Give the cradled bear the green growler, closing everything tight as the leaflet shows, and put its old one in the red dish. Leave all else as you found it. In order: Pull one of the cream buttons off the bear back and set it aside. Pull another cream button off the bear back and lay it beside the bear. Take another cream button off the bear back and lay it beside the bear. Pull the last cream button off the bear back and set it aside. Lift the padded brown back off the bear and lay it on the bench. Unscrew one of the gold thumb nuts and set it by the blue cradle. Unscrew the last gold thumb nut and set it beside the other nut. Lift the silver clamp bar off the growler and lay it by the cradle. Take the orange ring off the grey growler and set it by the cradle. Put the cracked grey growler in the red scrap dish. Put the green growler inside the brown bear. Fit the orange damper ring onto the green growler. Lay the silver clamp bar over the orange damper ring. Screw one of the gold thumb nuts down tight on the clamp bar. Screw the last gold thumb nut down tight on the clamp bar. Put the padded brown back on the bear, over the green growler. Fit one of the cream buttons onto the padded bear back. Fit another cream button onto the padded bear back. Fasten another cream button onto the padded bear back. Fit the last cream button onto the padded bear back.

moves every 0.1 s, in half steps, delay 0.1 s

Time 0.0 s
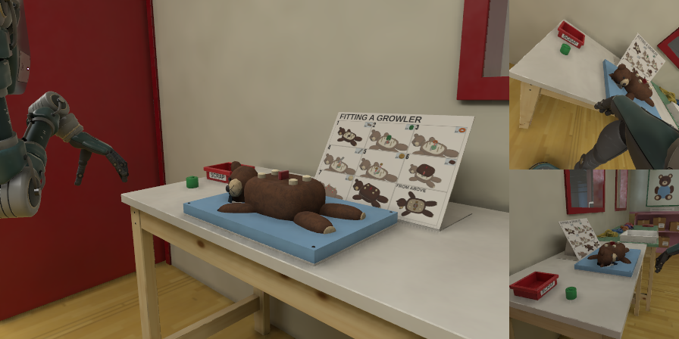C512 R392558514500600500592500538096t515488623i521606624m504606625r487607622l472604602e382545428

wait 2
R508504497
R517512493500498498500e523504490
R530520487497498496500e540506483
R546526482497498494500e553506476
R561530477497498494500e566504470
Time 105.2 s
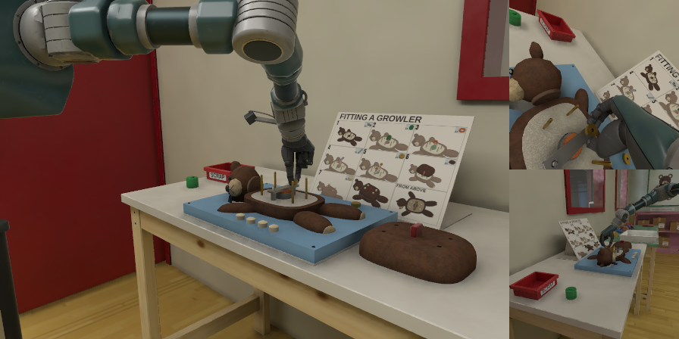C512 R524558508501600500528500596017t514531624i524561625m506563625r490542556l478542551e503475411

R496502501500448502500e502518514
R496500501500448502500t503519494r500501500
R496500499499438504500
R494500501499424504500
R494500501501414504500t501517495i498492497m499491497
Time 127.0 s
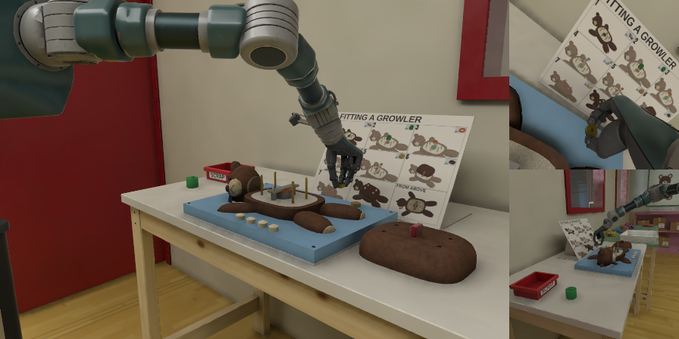C512 R556563507500600500578500562017t514530624i524562625m507563625r490543556l478542551e505478423

R500540500
R498518498
hold
hold
R496502499
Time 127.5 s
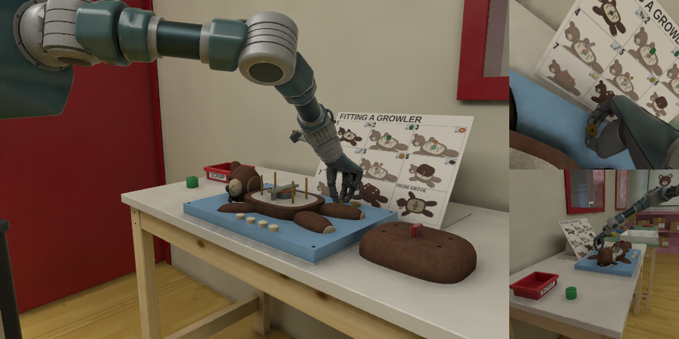C512 R556573507500600501580500559017t514530624i524561625m507563624r490543556l478542551e504483426

Rt501515496i499496499m499491497
Rt501506499i500498500m500496499
R496500499t500499500i500501500m501500500
Rt500499500i500501500m501501500
R496500499t500498500i500502500m500502500
R496498499t500498500i500502500m500502500
R496494499t500496500i500505500m500504500
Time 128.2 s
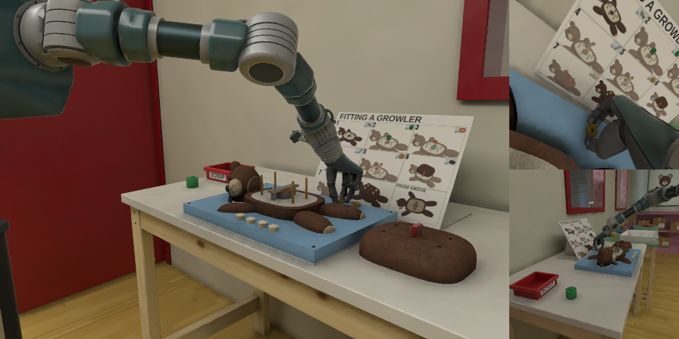C512 R556573507500600500580500559022t514528624i524563625m507565625r490543556l478542551e504483426

R496484499t500494500i500508500m500506500r500500503l500500503
R496468499r500498506l501498505
R496444501t501498500r501496505l501498506
R498424500r500498505
R496424499r500499504
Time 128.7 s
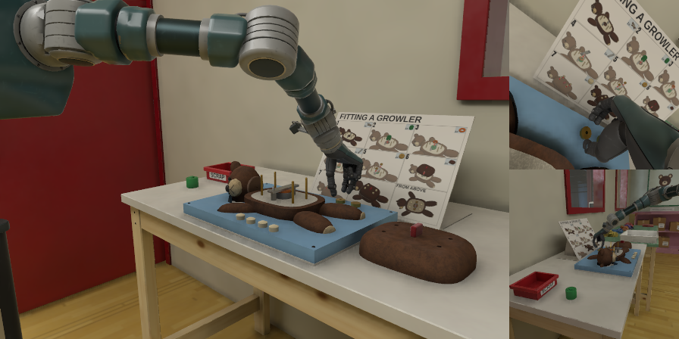C512 R556564507500600501580500559035t515522624i524572625m507572625r490540562l479540557e504481423

R496434499r500501503l500500502
R496458501r500500502
R498482500
Rr500500501l500499501
hold
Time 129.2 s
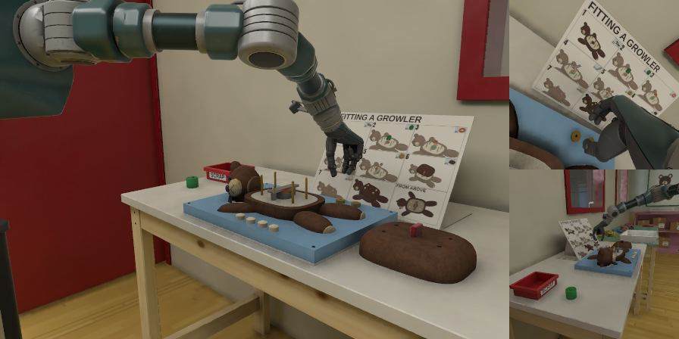C512 R556553507500600500580500559034t515522624i524572625m507572625r490540566l478540559e504477419

hold
Rt500497500i499504501m499498499l501500500
Rt500488502i498514503m498485490
Rt500476501i495525501m499473471
Rt500472499i493527498m500477460
Rt500478497i493519496m501489464
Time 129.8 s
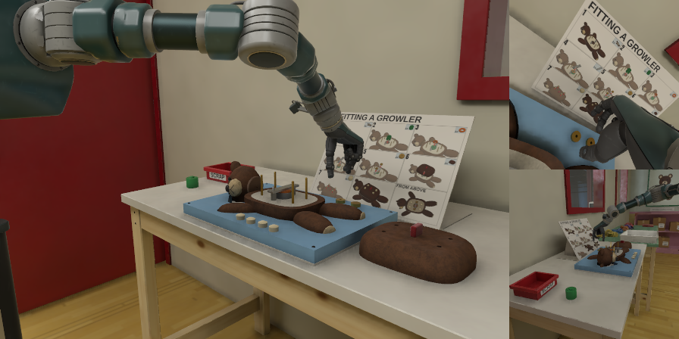C512 R556553507500600500580500559051t515505626i521592627m505549604r490540566l479539560e504477419

Ri496509497m501500481
Rm501500491
hold
Rm500499498
Ri500498501
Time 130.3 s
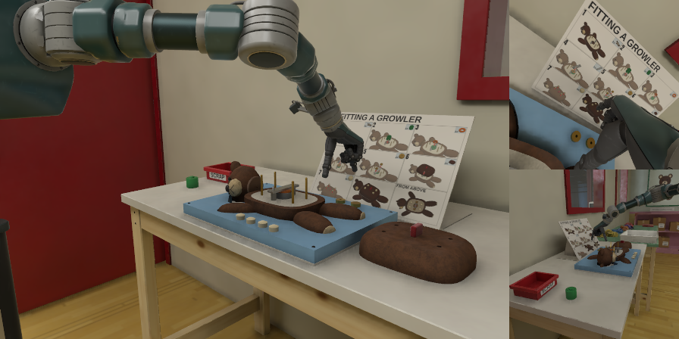C512 R556553507500600500580500559071t515488623i515605624m507544575r490540566l479539560e504477419

R496484499t500505501i500488502
R494464499500504500500t500511501i500483498
R481458497500516500500t500512501i500486497
R465466496498534498500t500511499i500490489
R446480491498556498500t500510494i500489485e503488508
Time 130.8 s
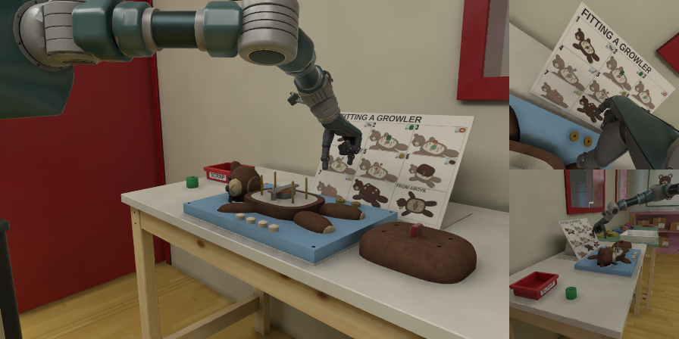C512 R554547506499600500585500553051t515500624i515587622m506544575r490540566l479539560e504476417

R430488492500574498500t500512486i501489487
R421494490500584498500t501511484i502490493
R417498488500586498500t501509488i501498498
R416500486498588498500t501508495i500499500
R416500486498588500500t499502500i500497499m500500499r500500499l500500499
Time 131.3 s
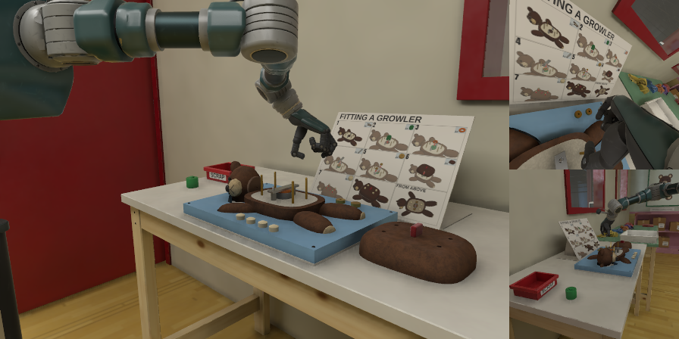C512 R536545504500600501599500487026t516517607i517574607m506544575r490540566l479539560e505475423

R421500490498582500500t500502499i500497500m500500499r499500500l500499500e500508569
R429506490498572500500t500500499i500499500r499500500l500499500e498508559
R444518492498556500500t501506498i501496499m500500498r500500499l500500499
R460534493498540500500t500501500i500500501m500500501r501500500l500501500
R477544496498524500500t500501500i500498500m500500501
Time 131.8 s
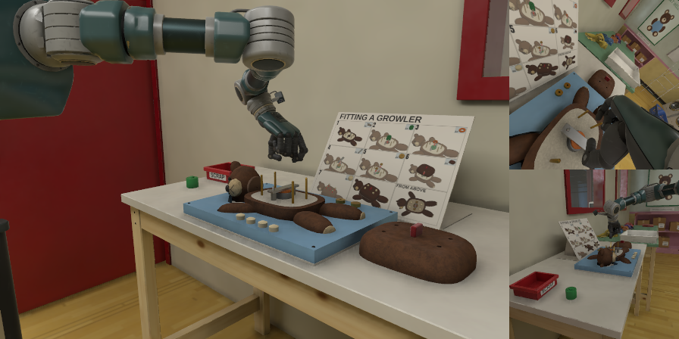C512 R518548501501600501572500431019t516522606i517569607m506544573r490540565l478539559e505478438

R487552496t500500501i499502501r500500501
R494540499i500501500
R498518498
hold
hold
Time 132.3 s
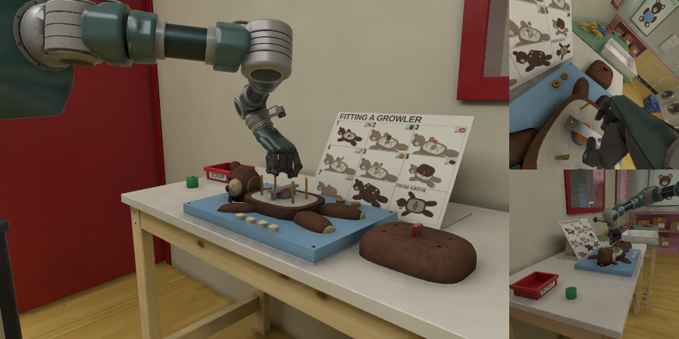C512 R517557501500600500567500426019t516523607i517571608m506544574r490540566l478539560e504482442

R496502499t501501499
R498520500i500499500
R498540500t501505499i501496499m500500499r500500499l501500499
R498542500t500501500i500499500m500500501r500501500l501500500
R496532499t500504499i500496499m500500499r500500499l500500499
R498516498t500500501i500500501m500500501r500500501l500499500
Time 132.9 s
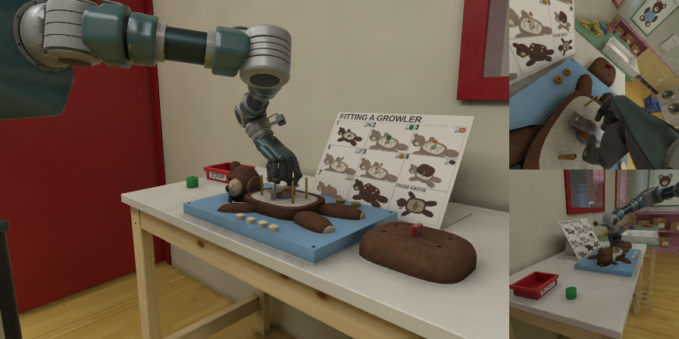C512 R517564501500600500567500426015t517526606i518568607m506544574r490540566l479540559e504485443

Rt500501500i500497500m500500499r500499500
Rt500505498i501494498m500500497r500500497l500500498
Rt500509497i501491497l501500497
Rt501506498i501496498m500500497r500500497
Rt500500501i500499501m500500497r500500497l501501497
